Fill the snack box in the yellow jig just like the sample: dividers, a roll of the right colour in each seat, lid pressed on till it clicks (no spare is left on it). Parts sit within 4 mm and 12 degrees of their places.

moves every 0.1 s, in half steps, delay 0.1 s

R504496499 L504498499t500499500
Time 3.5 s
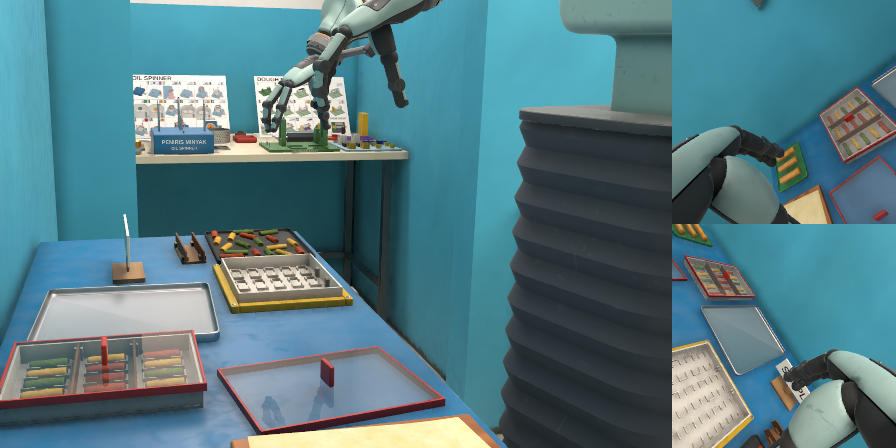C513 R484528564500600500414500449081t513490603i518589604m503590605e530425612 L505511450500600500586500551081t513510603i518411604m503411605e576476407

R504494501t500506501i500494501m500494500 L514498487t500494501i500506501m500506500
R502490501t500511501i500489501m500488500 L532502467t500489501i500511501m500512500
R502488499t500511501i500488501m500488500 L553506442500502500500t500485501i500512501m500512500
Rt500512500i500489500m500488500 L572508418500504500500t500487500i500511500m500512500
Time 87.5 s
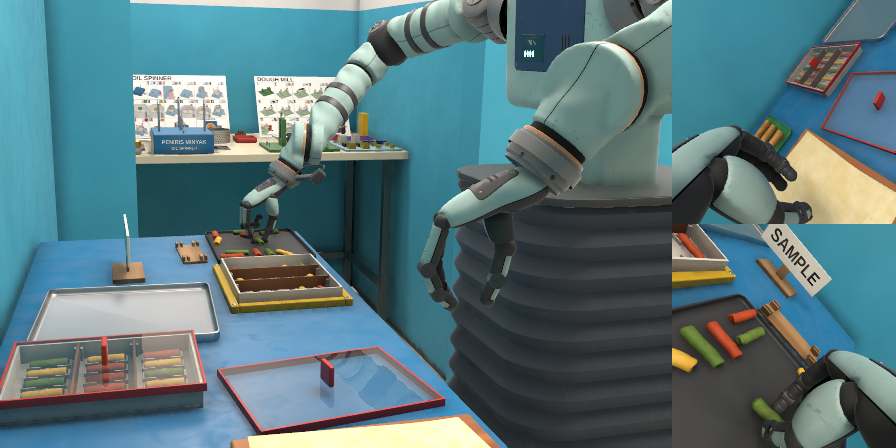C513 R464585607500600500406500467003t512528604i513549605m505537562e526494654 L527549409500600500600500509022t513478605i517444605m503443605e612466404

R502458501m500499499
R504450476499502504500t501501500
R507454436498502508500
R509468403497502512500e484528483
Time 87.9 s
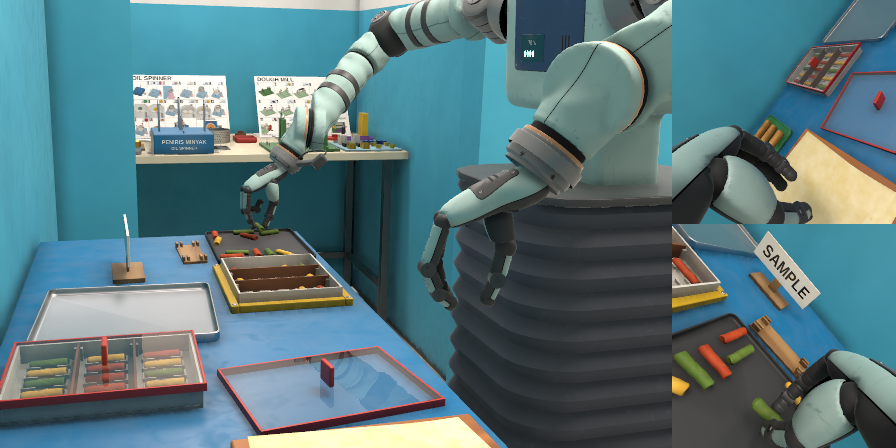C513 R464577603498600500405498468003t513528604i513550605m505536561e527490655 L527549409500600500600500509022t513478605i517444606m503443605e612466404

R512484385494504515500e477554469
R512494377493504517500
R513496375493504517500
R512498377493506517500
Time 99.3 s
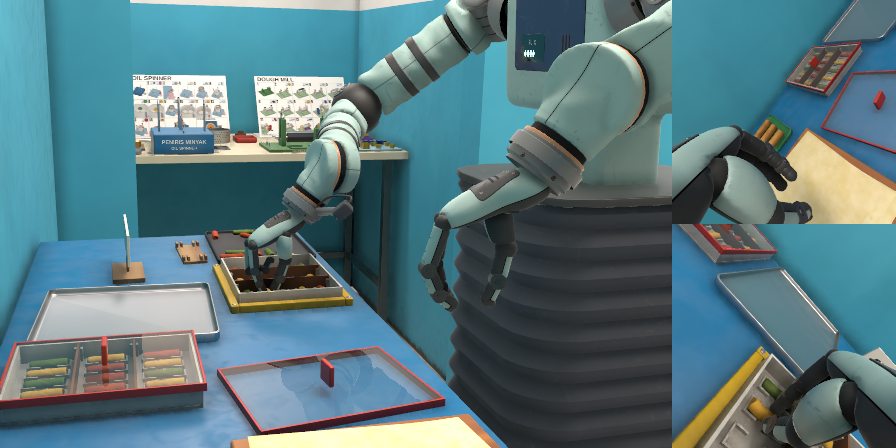C513 R475584525500600500403500477000t513531605i514547606m505536563e509524603 L527549408500600500600500509022t513478605i517444605m503443605e612466404

hold
Rt500501500
hold
Rm500500499
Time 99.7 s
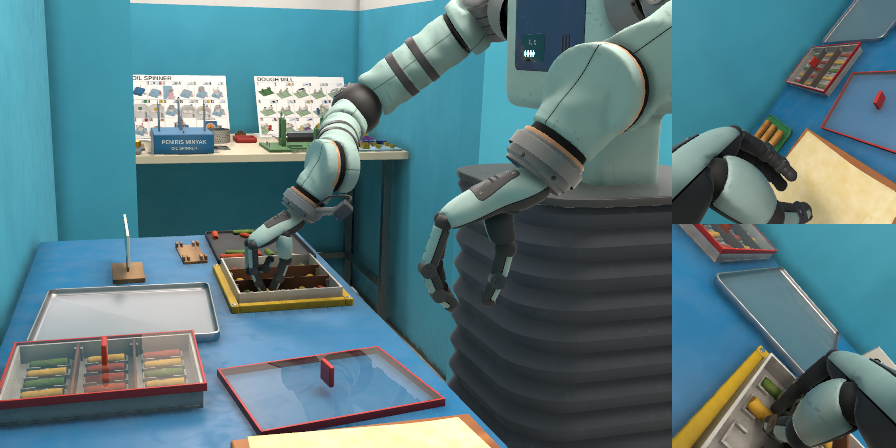C513 R475584525500600500403500477000t513532604i513548605m505536561e509524604 L527549408500600500600500509022t513478605i517444606m503443605e612466404

R499496504502504501500
R494492507502514501500
R494492509500516500500t500501500
Rt500501500
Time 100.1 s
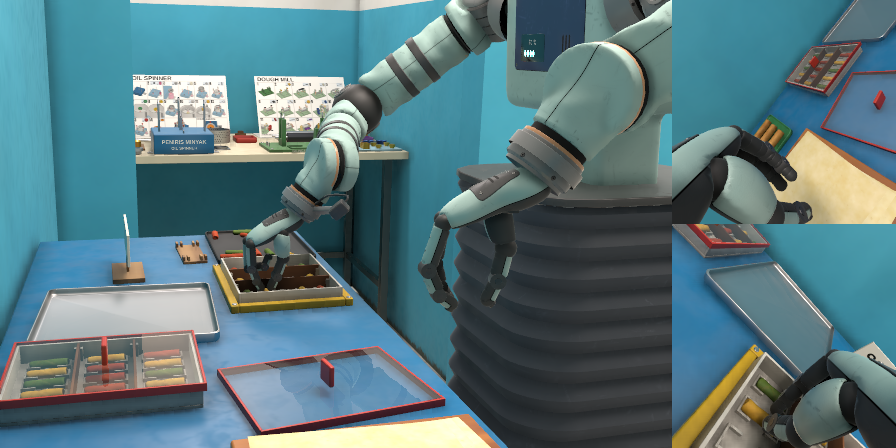C513 R474584526500600501401500483000t513533604i513548605m506537561e509524603 L527549408500600500600500509022t513478605i517444605m503443605e612466404

hold
Rt500504500i501495500m500500502
hold
Ri501495499
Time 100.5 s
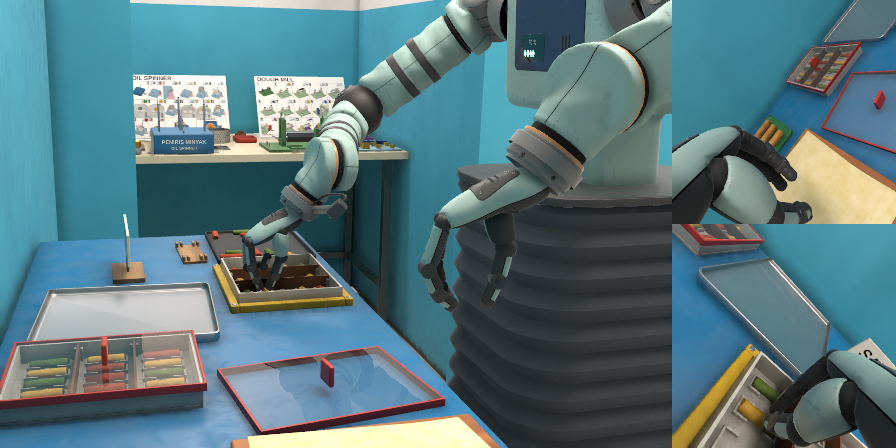C513 R474583526500600500401500485000t513535604i514546606m506536561e509525603 L527549408500600500600500509022t513478605i517444605m503443605e612466404

R501496502t500500499i500498499
R501492502t500497500i499502500
R501488502t500492500i499507500
R501482502t500491500i499509500
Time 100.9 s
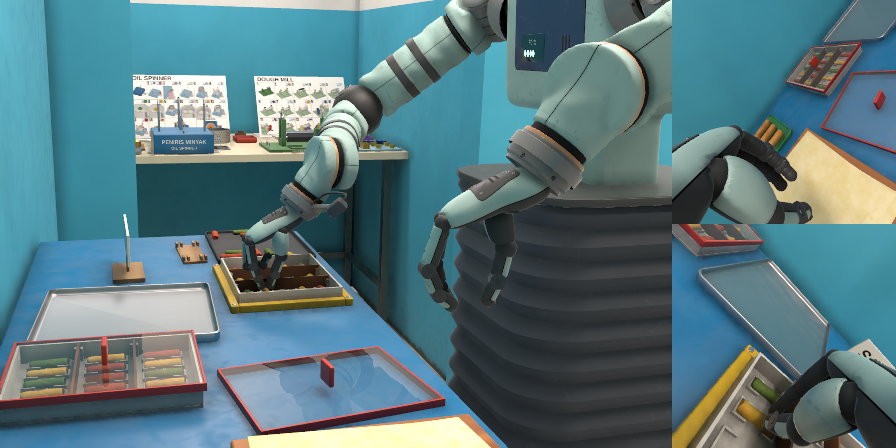C513 R474583526500600500401500485000t513533604i514546606m506537562e509525603 L527549408500600500600500509022t513478605i517444606m503443605e612466404

R500476506
R502466517
R502462538500498500500t500498500
R505472574500488500500
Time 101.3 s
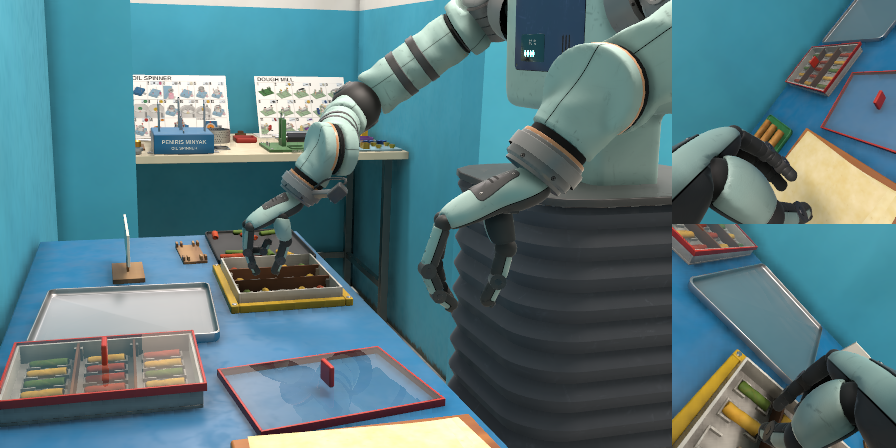C513 R474577529500600500401500485007t513525604i513554606m506537563e509523605 L527549408500600500600500509022t513478605i517444606m503443605e612466404

R507484605500476500500e509452614
R509492622500466500500
R510496627501460498500
R508498626501458498500
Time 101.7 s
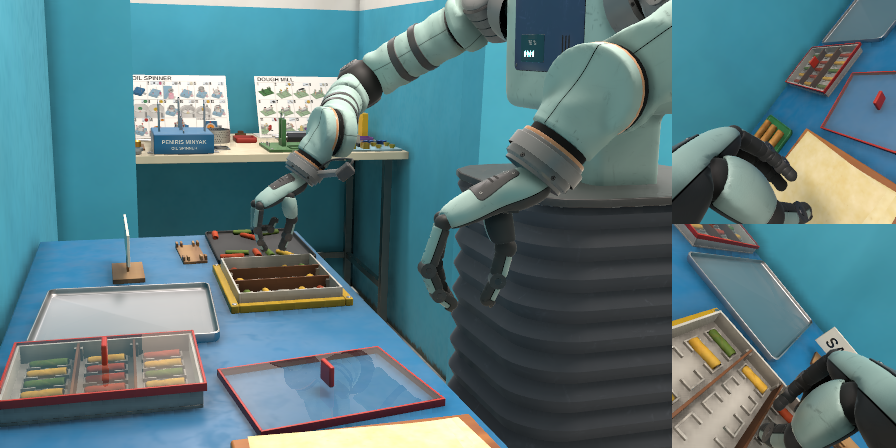C513 R475574552500600500406500465008t513525604i513554606m506537563e511514628 L527549409500600500600500509022t513478605i517444606m503443605e612466404

R508500624498458499500
R509504622498458499500
R507516612501464498500
R504536578500476500500
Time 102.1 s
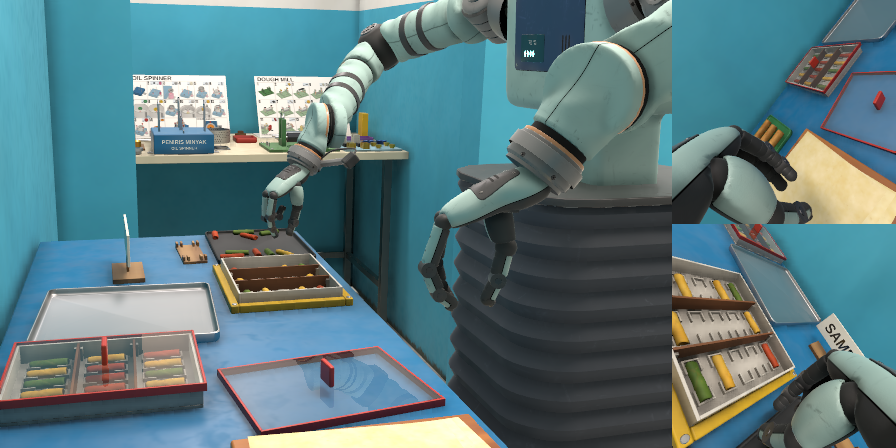C513 R477575578500600500422500438008t513525604i513554606m506537563e521496649 L527549409500600500600500509022t513478605i517444606m503443605e612466404

R503548544500486500500
R501536519
R501516504
R502504501
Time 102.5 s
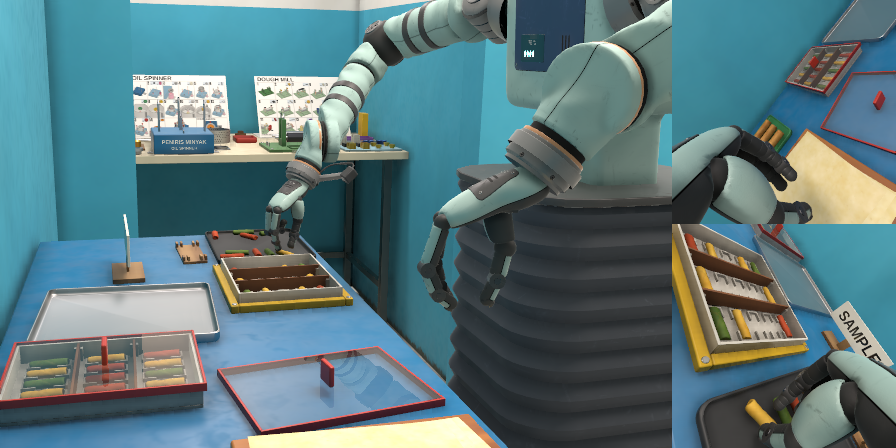C513 R477584586500600500428500431008t513525604i513554606m506537563e524494652 L527549409500600500600500509022t513478605i517444605m503443605e612466404

hold
hold
hold
hold
hold
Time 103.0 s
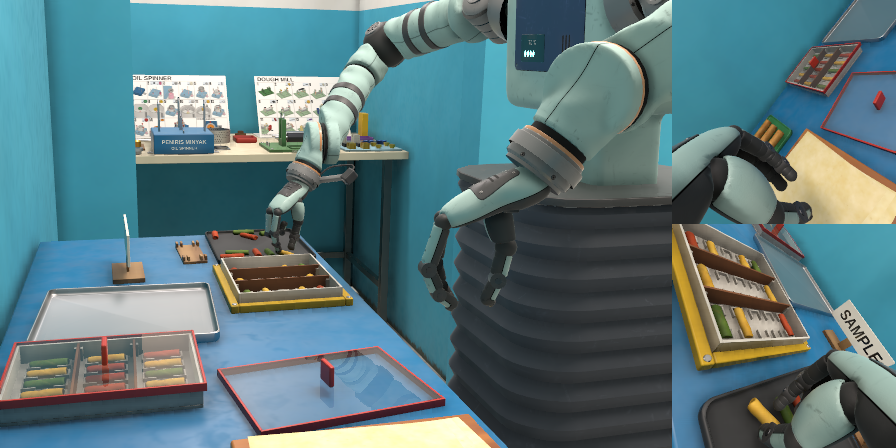C513 R477584586500600500428500431008t513525604i513554606m506537563e524495652 L527549409500600500600500509022t513478605i517444606m503443605e612466404

R502498499
hold
hold
R502504501
R500510500498498499500
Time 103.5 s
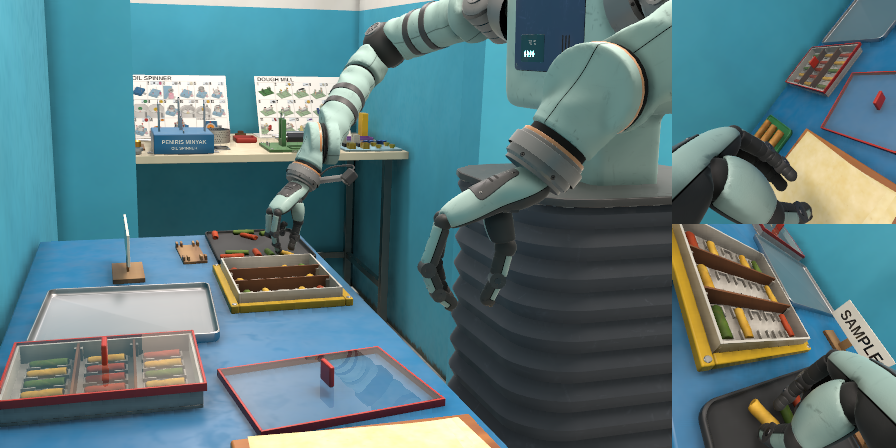C513 R477584586500600500428500431008t513525604i513554606m506537563e524495652 L527549409500600500600500509022t513478605i517444606m503443605e612466404

R500506500
R502500501
hold
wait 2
R502500501t500503500i500497500
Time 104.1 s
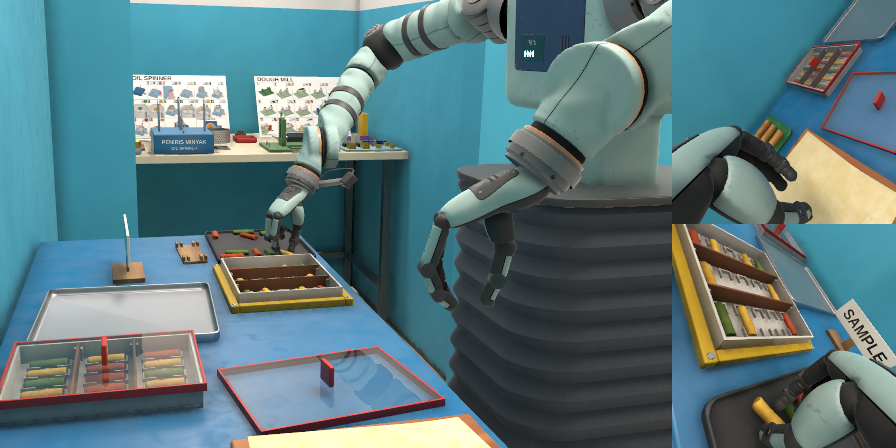C513 R477586586500600500428500430008t513525604i513554606m506537563e524496651 L527549409500600500600500509022t513478605i517444606m503443605e612466404

Rt500505500i501494500
R501502502t500505500
R501502502t500505500i501493500
Rt500501500i500496500
R503502503i500497499m500500499
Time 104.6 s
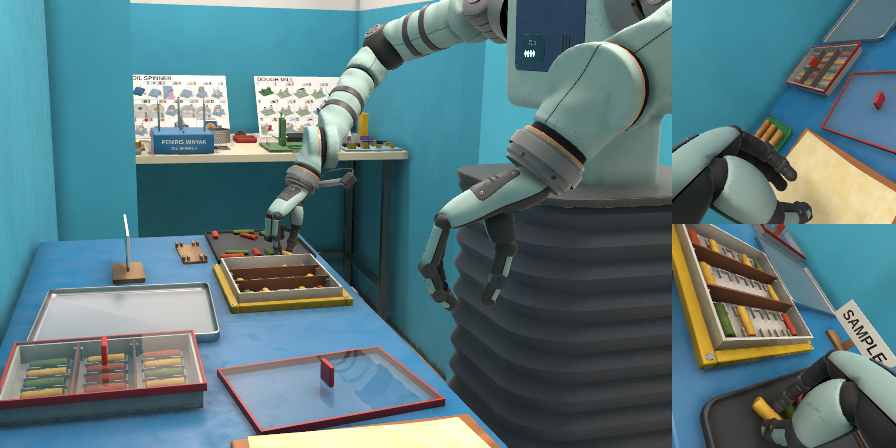C513 R477586586500600499428499430002t513529605i513550606m506537563e524496651 L527549409500600500600500509022t513478605i517444605m503443605e612466404

R503500503
R503498503
R501492502m500500499
R502486501
